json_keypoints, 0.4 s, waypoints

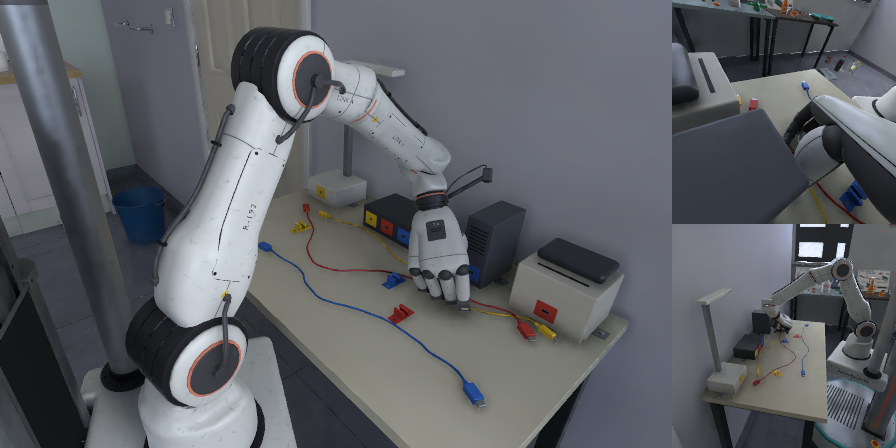R 561 123 -2, 33 -11 -94, -47 -88 -6, 0, tips 25 59 155, 27 77 157, 9 61 92, -14 58 82, -30 58 75. Base. Camera 117 -435 530, 26 84 -48, 96 -29 2
{"arm": {"points": [521.8, 136.2, 110.8, 565.8, 131.8, -1.2, 556.4, 114.2, -2.4], "thumb": [24.9, 58.9, 154.8], "index": [26.8, 77.3, 156.8], "middle": [9.3, 61.2, 92.0], "ring": [-13.6, 58.0, 82.4], "little": [-30.4, 58.4, 74.6]}, "base": [0.0, 0.0, 0.000]}

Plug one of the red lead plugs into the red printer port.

{"arm": {"points": [509.9, 135.5, 125.1, 550.8, 127.1, 12.1, 541.9, 109.2, 12.0], "thumb": [25.9, 65.8, 150.9], "index": [27.8, 70.6, 153.4], "middle": [9.3, 63.7, 88.9], "ring": [-14.6, 60.5, 79.5], "little": [-30.3, 59.1, 72.6]}, "base": [0.0, -0.1, 0.000]}
